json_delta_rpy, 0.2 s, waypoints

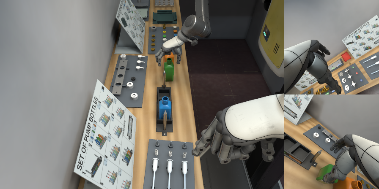R 480 -231 1008, 0 0 -100, 100 4 0, 81, tips 11 2 134, 26 99 135, 7 99 135, -11 44 71. L 414 537 1389, 0 0 -100, -100 0 0, 74, tips 9 10 133, 16 -112 134, 6 -47 80, -11 -44 72. Base. Camera 550 769 1760, 6 -71 -70, -100 -4 -4

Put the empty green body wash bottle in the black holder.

{"right": {"position": {"x": -3.7, "y": -40.5, "z": 3.5}, "rotation": {"roll": -0.2, "pitch": 0.0, "yaw": 0.5}, "thumb": {"thumb_x": -0.4, "thumb_y": -0.2, "thumb_z": -0.1}, "index": {"index_x": 0.0, "index_y": 0.2, "index_z": 0.0}, "middle": {"middle_x": 0.0, "middle_y": 0.2, "middle_z": 0.0}, "ring": {"ring_x": 0.0, "ring_y": 0.2, "ring_z": -0.7}}, "left": {"position": {"x": -0.4, "y": -0.4, "z": 0.3}, "rotation": {"roll": 0.1, "pitch": 0.0, "yaw": 0.0}, "thumb": {"thumb_x": 0.0, "thumb_y": -0.2, "thumb_z": 0.1}, "index": {"index_x": 0.4, "index_y": -0.3, "index_z": 0.6}, "middle": {"middle_x": 0.0, "middle_y": 0.2, "middle_z": 0.5}, "ring": {"ring_x": 0.0, "ring_y": 0.0, "ring_z": 0.2}}, "base": {"forward": 0.0, "left": 0.1, "turn_left": 0.0}}
